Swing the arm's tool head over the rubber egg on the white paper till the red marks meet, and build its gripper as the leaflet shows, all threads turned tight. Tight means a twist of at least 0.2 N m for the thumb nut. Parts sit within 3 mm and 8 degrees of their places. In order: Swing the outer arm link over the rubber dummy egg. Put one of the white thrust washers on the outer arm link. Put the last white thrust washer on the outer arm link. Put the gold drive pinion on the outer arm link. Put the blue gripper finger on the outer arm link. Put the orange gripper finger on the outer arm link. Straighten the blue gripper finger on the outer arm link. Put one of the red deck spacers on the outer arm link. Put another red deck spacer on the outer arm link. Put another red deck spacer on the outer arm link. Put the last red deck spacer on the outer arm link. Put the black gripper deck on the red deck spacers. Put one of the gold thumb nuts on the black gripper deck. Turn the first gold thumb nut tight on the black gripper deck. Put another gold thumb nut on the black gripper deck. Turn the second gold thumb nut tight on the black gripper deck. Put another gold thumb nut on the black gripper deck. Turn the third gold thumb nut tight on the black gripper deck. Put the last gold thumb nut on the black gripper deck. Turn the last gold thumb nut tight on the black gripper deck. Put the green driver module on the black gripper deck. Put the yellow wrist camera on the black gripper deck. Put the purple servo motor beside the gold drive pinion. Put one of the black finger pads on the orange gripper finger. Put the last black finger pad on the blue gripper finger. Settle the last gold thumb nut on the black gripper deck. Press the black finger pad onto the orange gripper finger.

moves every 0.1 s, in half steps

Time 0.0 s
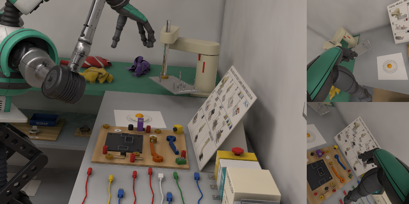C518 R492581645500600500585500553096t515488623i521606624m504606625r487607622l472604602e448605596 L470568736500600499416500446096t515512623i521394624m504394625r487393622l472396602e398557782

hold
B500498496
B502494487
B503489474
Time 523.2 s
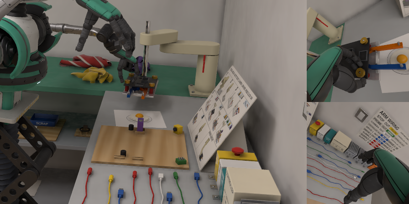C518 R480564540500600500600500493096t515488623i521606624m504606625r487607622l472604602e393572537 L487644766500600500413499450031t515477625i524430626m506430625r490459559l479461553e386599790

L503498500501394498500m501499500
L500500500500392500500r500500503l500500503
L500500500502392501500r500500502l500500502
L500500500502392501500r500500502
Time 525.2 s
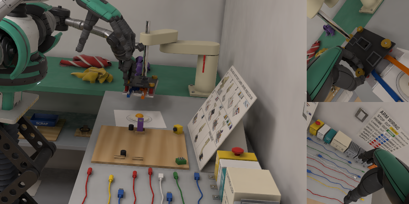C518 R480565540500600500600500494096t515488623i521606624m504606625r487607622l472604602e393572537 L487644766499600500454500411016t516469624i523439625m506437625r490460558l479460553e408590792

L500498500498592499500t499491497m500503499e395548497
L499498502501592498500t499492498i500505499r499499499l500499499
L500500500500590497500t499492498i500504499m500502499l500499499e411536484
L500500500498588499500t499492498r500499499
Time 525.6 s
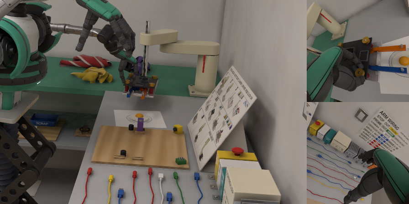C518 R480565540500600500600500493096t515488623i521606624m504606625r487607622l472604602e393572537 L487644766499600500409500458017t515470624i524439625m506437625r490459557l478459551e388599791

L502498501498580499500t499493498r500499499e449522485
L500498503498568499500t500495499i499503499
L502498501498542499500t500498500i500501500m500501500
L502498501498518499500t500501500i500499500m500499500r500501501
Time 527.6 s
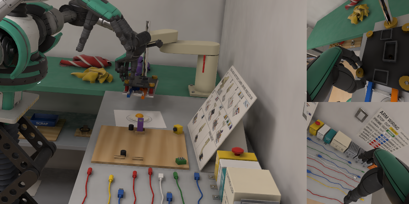C518 R480565540500600500600500493096t515488623i521606624m504606625r487607622l472604602e393572537 L487644766500600501556500417033t515477625i524429626m506430626r490460566l479461559e430581786

hold
L500500500500500500500
hold
hold
L500502500t500496500i500504500m501504500
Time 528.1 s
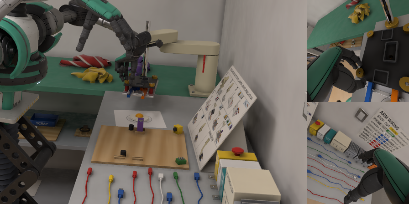C518 R480565540500600500600500493096t515488623i521606624m504606625r487607622l472604602e393572537 L487644766500600501556500417033t515477625i524429626m506430626r490460566l479461559e431581786

L500504500t500494500i500506500m501506500
Lm500506500
Lt500495500i500505500m500505500
Lt500496499i499503499m500503499
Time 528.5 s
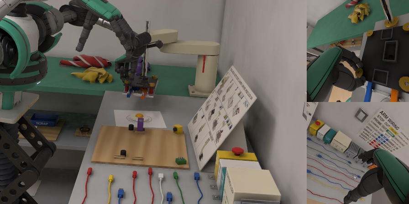C518 R480565540500600500600500493096t515488623i521606624m504606625r487607622l472604602e393572537 L487644766500600501556501417021t515472625i524435626m506436626r490460566l479461559e431582786

L500500500500504500500t501488496i499506498m500506497r500499498l500500498
L500500500500526500500t501483495i499507498m499508496r500500497
L500498500500552500500t501486496l501500497
L499498502498574499500t501486496r500500497
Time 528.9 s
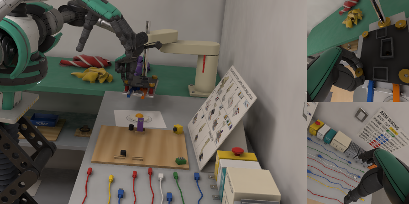C518 R480565540500600500600500493096t515488623i521606624m504606625r487607622l472604602e393572537 L487644766500600501540501408017t516469624i524437625m506438625r490460563l479461557e428582787

L499498502498586499500r500500497l501499498
L500498500500590500500l501500498
L500498500500590500500t499487496r500500497l500500498
L500498500500590500500t499488496m501505498l500500498
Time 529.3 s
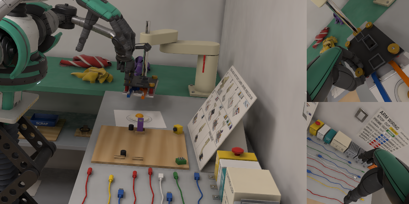C518 R480565540500600500600500493096t515488623i521606624m504606625r487607622l472604602e393572537 L487645766500600500477500403016t516469624i524438625m505438625r490460560l479460555e413588792

L500498500500590500500i499505498r500499497l500500498e398550505
L500496500500590497500t498489497l500499498
L500496500498590499500i499504499m500504499l500499498
L499498502500590500500r499499499e412532485
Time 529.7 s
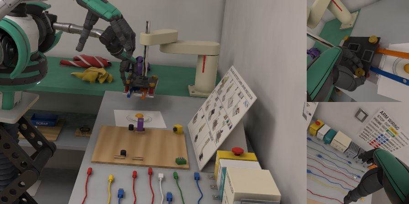C518 R480565540500600500600500493096t515488623i521606624m504606625r487607622l472604602e393572537 L487645766499600500422500437017t516470624i524438625m506438625r491459557l479459552e392598792

L500498500498588499500m500505498r499499499l500499499
L502498501498580499500e451518487
L502496501498568499500t499492498i499504499m500504499
L502496501498542499500t500497500i500501500m500501500
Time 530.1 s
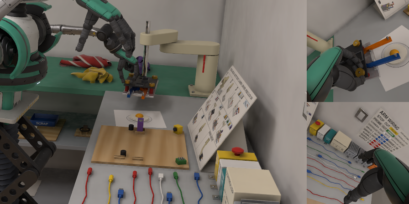C518 R480565540500600500600500493096t515488623i521606624m504606625r487607622l472604602e393572537 L487645766499600501400500491017t516470624i524437625m506438625r490458557l478458551e382601789

L502498501498516499500t500501500i500499500m500499500l500501500
L500496500i500499500m500498500
L500496500497492500500t500501500i500498500m500497500
L500498500499466502500t500502500i500497500m500497500e509504502
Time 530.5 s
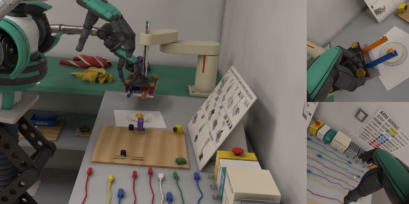C518 R480565540500600500600500493096t515488623i521606624m504606625r487607622l472604602e393572537 L487644766500600500400500496021t516472624i524436625m506436626r490458557l478459551e381601789

L501500498500438500500t500505500i500494500m500493500r500500502l501500501
L500498497500414500500r501502503l501502503
L500500497500398500500t499503500r500501506l501501505e574476518
L501500498500392500500r500501504
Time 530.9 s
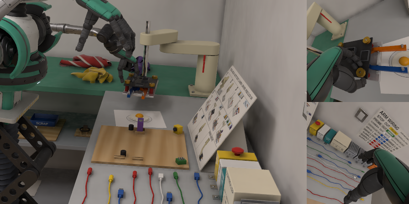C518 R480565540500600500600500493096t515488623i521606624m504606625r487607622l472604602e393572537 L487644766500600499418500443032t516476625i524430625m506429626r490460560l479461554e390599791

L502500501502392501500r500500503l500500502
L500502503502392501500r500500502l500500502
L500500500502392501500r500500502
L500500500502392501500r500500502
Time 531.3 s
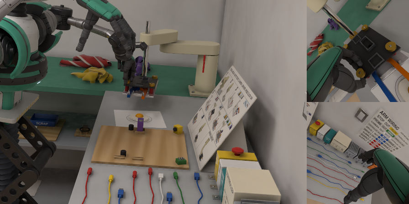C518 R480565540500600500600500493096t515488623i521606624m504606625r487607622l472604602e393572537 L487644766501600499483500402032t515477625i524430625m506429626r490460563l478461557e414588792

L500498500500392503500t500496500i500503500m500503500r500500503l500500502
L500498500500402503500t500494500i500506500m500506500r500500502e577470474
L500500500500420503500
L497502500500452503500t500495500i500506500m500506500
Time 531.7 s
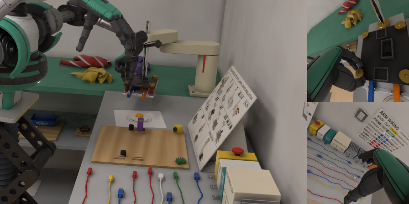C518 R480565540500600500600500493096t515488623i521606624m504606625r487607622l472604602e393572537 L488644766501600500550500413023t515472625i524435626m506434626r490460566l478461559e429582787

Lt500495499i499502499m500502499l501500500
Lt501488497i499505499m500505498r500499498l501500498
L500500500500506500500t501485495i499505498m500505497r500500497
L500500500500528500500t501487496l501500497
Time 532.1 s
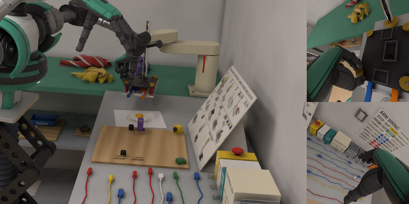C518 R480565540500600500600500493096t515488623i521606624m504606625r487607622l472604602e393572537 L487644766500600500555500417017t515469624i524437625m506436625r490459564l479461558e431582786

L499500502500552500500t501487496i499507498m500507497r500500497
L499500502500572500500t500489497i499506499m500506498r500500497l501500498
L499498502500584500500i499505499r500500497l500500498
L500498500500590500500t500487496r500500497l500500498
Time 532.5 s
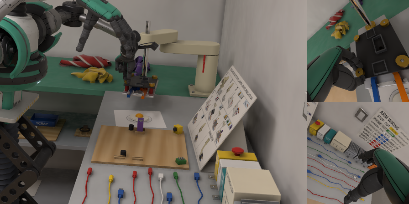C518 R480565540500600500600500493096t515488623i521606624m504606625r487607622l472604602e393572537 L487644766500600500510500400017t516469624i523438625m506437625r490460561l479461555e422584790

L500500500500590500500i499505498l500500498
L500500500500590500500t499488496r500499497l500499498e402546513
L500498500498590499500t499489497l500499498
L500498500498590499500i500504499m500505499
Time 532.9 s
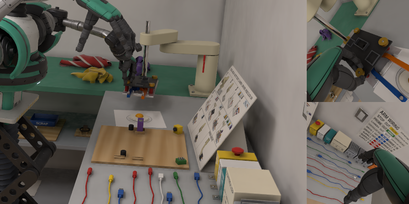C518 R480565540500600500600500494096t515488623i521606624m504606625r487607622l472604602e393572537 L487644766499600500447500415017t516469624i523438625m506437625r490459558l479460553e403593792

L500498500500590497500i500505499r499499498l500499499e398544489
L500498500500592497500t500488497l500499499
L500498500498590499500e429532481
L502498501498580499500t499490497i499503499m499504498r500498499l500499499
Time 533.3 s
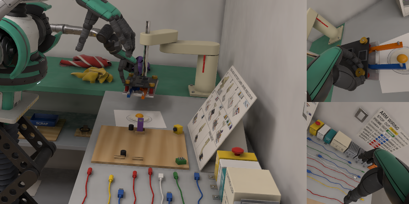C518 R480564540500600500600500493096t515488623i521606624m504606625r487607622l472604602e393572537 L487644766499600501406499466017t516469624i524438625m507437625r490458556l478459551e385600790

L502498501498566499500t499493498i499502499m500503499r500499500
L502498501498542499500t500498500i500501500m500501500
L502498501498518499500t500501500i501500500m501499500r500501500l500501501
L502498501498502499500i500499500m500498500r500501500
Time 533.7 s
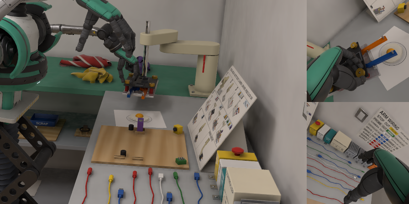C518 R480565540500600500600500493096t515488623i521606624m504606625r487607622l472604602e393572537 L487644766500600501400500499019t516471625i524438625m507436626r490458556l478458551e381601789

L500496500500492500500t499501500i500498500m500497500e503504500
L500496500499466502500t499501499i500497500m500497500e509506502
L500498500499436502500t499505500i500494500m500495500r500500501l501500501
L501500498500414500500i500494500m500495500r500501502l501502503e546484513
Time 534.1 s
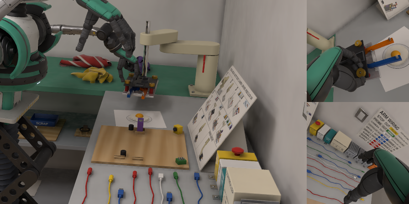C518 R480564540500600500600500493096t515488623i521606624m504606625r487607622l472604602e393572537 L487644766500600500403500475024t516473624i524435625m507433625r490459557l478459552e383601789

L500502497500400500500r500501506l501501505
L501500498501394498500m500499500r500501504
L502500501502392501500l500500502
L502500501502392501500r500500502l500500502
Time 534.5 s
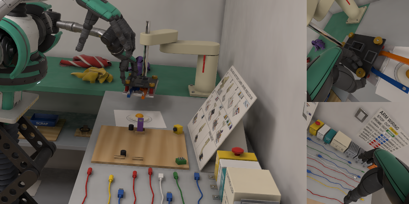C518 R480565540500600500600500493096t515488623i521606624m504606625r487607622l472604602e393572537 L487644766501600499446500416032t515477625i524430625m507429626r490460561l478460556e402593792

L500500500502392501500
L500500500502392501500r500500502
Re500502500 L500500500500394503500r500500502l500500502e596456471
L500500500500404503500r500500502
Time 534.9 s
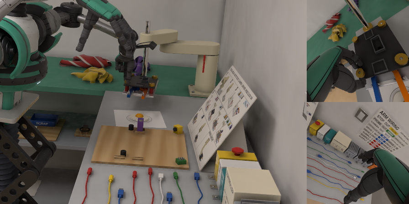C518 R480565540500600500600500493096t515488623i521606624m504606625r487607622l472604602e393572537 L487644766501600500521499402032t515477625i524430625m507430626r490460564l478460558e424584789

L499498502500420503500r500500502
L497500500500452503500l501500501
Lr500500501
hold
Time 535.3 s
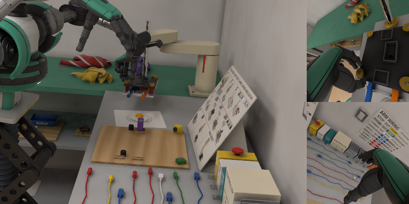C518 R480565540500600500600500493096t515488623i521606624m504606625r487607622l472604602e393572537 L487644766500600500556500417032t515477625i524430625m507430626r490460566l479461560e430581786

L500500500500500500500
hold
hold
L500502500t500496500i500503500m500503500
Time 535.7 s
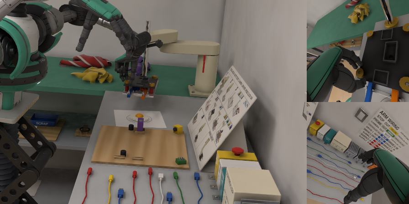C518 R480565540500600500600500493096t515488623i521606624m504606625r487607622l472604602e393572537 L487644766500600501556500417032t515477625i524430625m507430625r490460566l479461560e431581786

Lt500494500i500505500m500506500
L500502500t500494500
Lt500495500i500505500m500506500
Lt500496499i499501500m500501499
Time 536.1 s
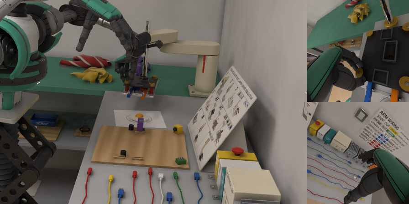C518 R480565540500600500600500493096t515488623i521606624m504606625r487607622l472604602e393572537 L488644766500600501556500417021t515472625i524436625m507436626r490460566l479461560e431581786

L499500502500504500500t501489497i499504499m499504498r500500498l500500498
L499500502500526500500t501487495i499504498m499505497r500500497
L499500502500552500500t501487496l501500497
L497498500500572500500t501485495i499506498m500506497r500500497
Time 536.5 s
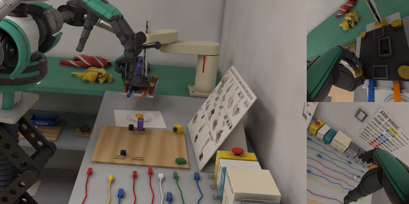C518 R480565540500600500600500493096t515488623i521606624m504606625r487607622l472604602e393572537 L487645766500600500533500406018t516469624i524437624m506437624r490460563l479461557e428582787

L497498500500584500500t501482494i499508498m500507497r500500497l501500497
L500498500500590500500t501479493i499509497m500508497
L500498500500592500500t500478493i499510497m500509497r500500497l500500498
L500498500498590499500i498510497l500500498
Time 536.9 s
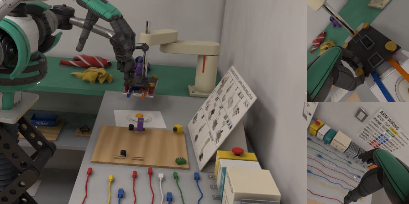C518 R480565540500600500600500493096t515488623i521606624m504606625r487607622l472604602e393572537 L487645766499600500469500405016t516468624i524437624m506437624r490460560l479460555e413588792

L502498501498590499500t500480493r500499497l500500498
L502498501500590500500t499482494i498508498m500508497l500499498
L502498501501592498500t499484495i499507498m500506498l500499498e400538491
L502498501500592497500t498486495r499499498
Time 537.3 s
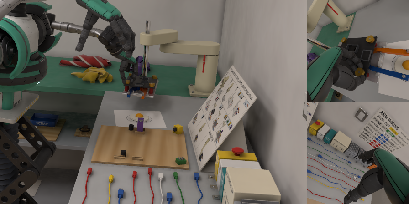C518 R480565540500600500600500493096t515488623i521606624m504606625r487607622l472604602e393572537 L487645766499600501417500444016t516468624i524437625m505437625r490459557l479459552e393596792

L502498501498588499500t498488496i499506498m501505498l500499499
L502498501498580499500t498489496i499505498r499499499l500499499e451516487
L503498503498566499500t499492498i499503499m501503499
L502498501497542497500t500497500i500501500m500501500
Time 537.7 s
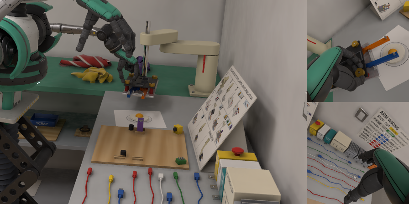C518 R480565540500600500600500493096t515488623i521606624m504606625r487607622l472604602e393572537 L487645766499600501400499494017t516470624i524437624m506438625r490458556l478458551e382599789

L502496501498518499500t500499500i500499500m499499500r500500501l500501501
L502496501t500500499i500499500m499498500
L502496501498492499500t500501500i500498500m499498500
L500496500498464499500t500501499i500497500m500497500
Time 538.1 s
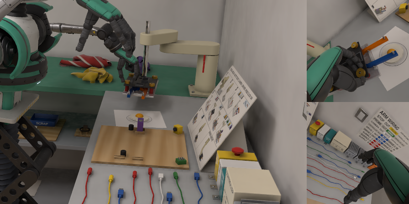C518 R480565540500600500600500493096t515488623i521606624m504606625r487607622l472604602e393572537 L487644766500600500400500493022t516472624i524435625m505435625r490458557l478459552e381599789

L500498500500436500500t500505500i500495500m500495500r500501501l501500501e525500505
L500500497500414500500t500506499m501495500r500500503l500500503
L501500498500400500500t499505500i500497500r500501504l501501503
L501500498500392500500t499502500
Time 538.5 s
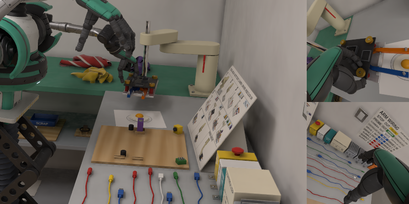C518 R480565540500600500600500493096t515488623i521606624m504606625r487607622l472604602e393572537 L487644766500600499424500435032t515478624i524431625m506430625r490459561l478460555e390597791

L503500500502390501500i500499501r501502504l500500502
L502500501502392501500l500500502
L500500500502392501500t500499500r500500502
L500500500502390501500r499499503l501501503
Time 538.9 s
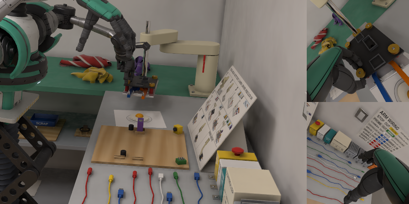C518 R480565540500600500600500493096t515488623i521606624m504606625r487607622l472604602e393572537 L487644766501600500493500400032t515477624i524430626m506430625r490461564l478460557e414588792

L500498500502392501500t500498500i500504499m500502500e596466474
L500498500500404503500t500496500i500506499m500504500
Re500502500 L500498500500420503500i500506500e552476479
L497502500500452503500t500496500m500504500
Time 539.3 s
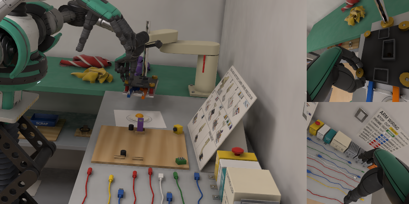C518 R480565540500600500600500493096t515488623i521606624m504606625r487607622l472604602e393572537 L488644766501600500554500416024t515474624i524436625m506434625r490460566l479461559e429582787

L499502502t500497500i500503500m500504500
Lt500497500
L500500500500504500500t500497500
L500500500500526500500t501492498i499504499m500503499r500500499
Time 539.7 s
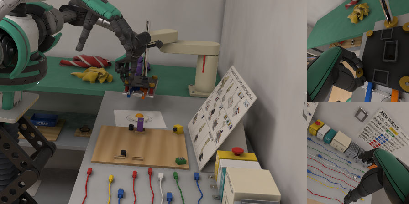C518 R480565540500600500600500493096t515488623i521606624m504606625r487607622l472604602e393572537 L487644766500600500554500416019t515471624i524438625m506436625r490460566l479461559e431582786

L500500500500552500500t501483495i498509498m500507497r500500497l500500498
L498500499500574500500t502478492i498511496m500510495l501500497
L497498500500586500500t500482494i499509497m500508496r500500497
L497498500500590500500i499509497m500509497r500500497l501499497
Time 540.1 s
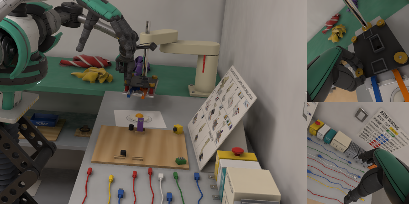C518 R480565540500600500600500493096t515488623i521606624m504606625r487607622l472604602e393572537 L487645766500600500502500400016t517469624i524440625m506438624r490460563l479461556e422585790

L498498499500590500500t499484495m499508497
L498498499500590500500t499485496i499507498m499507498r500500497l500500498
L498498499500590500500t499487496r500499497l500500498e397550506
L498498499498592499500t499489497i499506498m500506498l500500498
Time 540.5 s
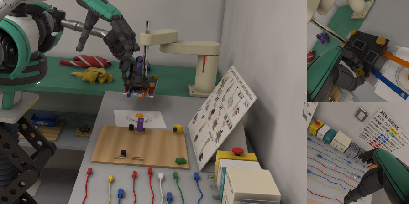C518 R480565540500600500600500493096t515488623i521606624m504606625r487607622l472604602e393572537 L487645766499600500440500420016t516469624i524439625m506437625r490460559l479460554e403592793

L500498500498592499500t498490497m500505498r500499497l500499498
L499498502500590497500t498491498i499505499l500499498e412536483
L499498502500588497500t498492498i499504499m500504498r500499498
L499498502498580499500t498492498l500499499
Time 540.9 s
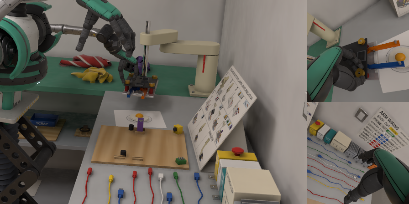C518 R480564540500600500600500493096t515488623i521606624m504606625r487607622l472604602e393572537 L487645766499600501404500472017t516470624i524439625m506437625r490459557l478459551e385600790

L500498503498568499500t499494498i499503499m500503499e472512489
L502498501498542499500t500498500i500501500m500501500
L502498501498518499500t500501500i500499500m500499500r500501501l500501501
L500496503498502499500
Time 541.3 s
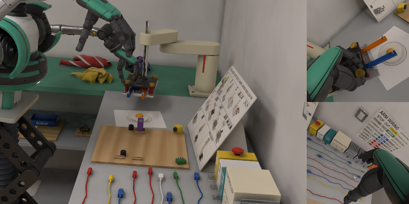C518 R480565540500600500600500493096t515488623i521606624m504606625r487607622l472604602e393572537 L487644766500600501400500498019t516472625i524438625m506437625r490459557l478459552e381601789

L502496501498492499500t499501500i500498500m500498500
L500496500500466500500t499502500i500497500m500497500
L498498499500438500500t499505500i500493500m500494500r500500501l501500501
L501500498500414500500i500493500r500500503l501502502e549486513
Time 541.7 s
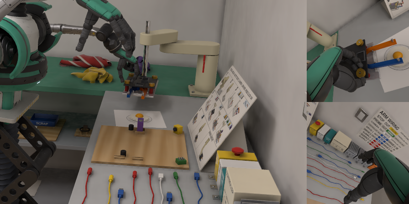C518 R480565540500600500600500493096t515488623i521606624m504606625r487607622l472604602e393572537 L487644766500600500406500467027t515475625i524434625m506432625r490460558l478460553e383600789

L501500498500400500500m500496500r500501504l501501505
L501500498500392500500t500501500r500500506
L500500500500392500500i500499500
L502500501502392501500r500499503l500500503
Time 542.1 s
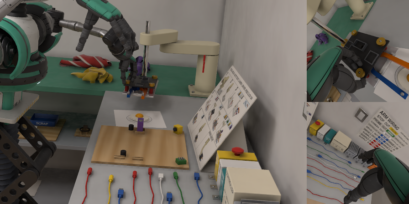C518 R480565540500600500600500493096t515488623i521606624m504606625r487607622l472604602e393572537 L487644766501600499455500411032t515477625i524430625m506430625r490460564l479461557e402593793

L500500503503392503500r500500502l500500502
L500498500500392503500e613452479
L500500500500394503500l500500501
L500498500502404501500
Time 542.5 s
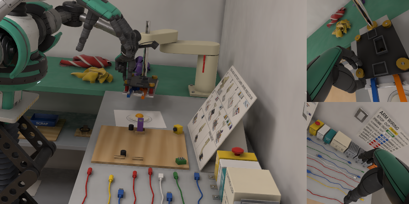C518 R480565540500600500600500493096t515488623i521606624m504606625r487607622l472604602e393572537 L487644766501600500530500405033t515477625i524430625m506430625r490460566l478461559e424584789

L498500499500420503500
L500498500500452503500e529488488
hold
L499498502500498500500
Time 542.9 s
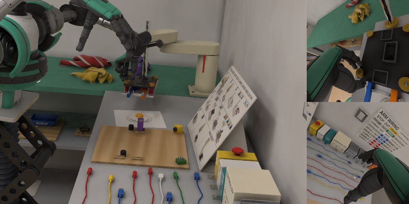C518 R480565540500600500600500493096t515488623i521606624m504606625r487607622l472604602e393572537 L488644766500600501557500418033t515477625i524430625m506430625r490460566l478461560e431581786

hold
L498500499t500496500i500503500m501502500
L498504499t500494500i500505500m501504500
L497506500i500505500m500504500
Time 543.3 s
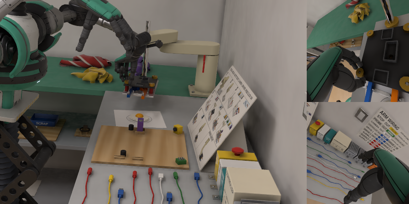C518 R480565540500600500600500493096t515488623i521606624m504606625r487607622l472604602e393572537 L487644766500600501556500417026t515473625i524433625m507432625r490460566l478461560e431581786

Lt500495500i500505500m500504500
Lt500496500i500504500m500504500
Lt500496499i500501500m500501500
L500500500500504500500t501489497i499504499m500503499r500499498l501500498
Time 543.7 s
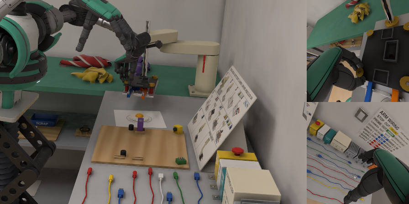C518 R480565540500600500600500493096t515488623i521606624m504606625r487607622l472604602e393572537 L487645766500600500556500417020t515471625i524436626m506436625r490460566l478461560e431582786

L500500500500526500500t501488496i499504498m500503498r500500497
L499500502500552500500t501490497l501500497
L499500502500572500500t501489497i499507498m500504499r500500497l501500497
L499498502500584500500t501486496i499509498m500505499r500500497
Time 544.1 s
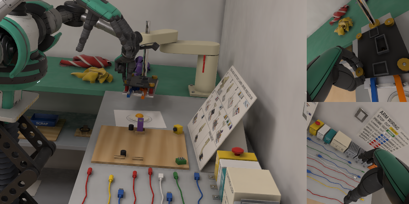C518 R480565540500600500600500493096t515488623i521606624m504606625r487607622l472604602e393572537 L487645766500600500519500402017t516469624i523437625m506437624r490460562l479461556e425583788

L499498502500590500500t501482494i499511497m499506498l500500498
L500500500500590500500t501481494m499506498r500500497l500500498e412540520
L500500500498590499500t501482495i499509497l500500498
L500498500498592499500t501484495m500504498r500499497l500499498e394554504
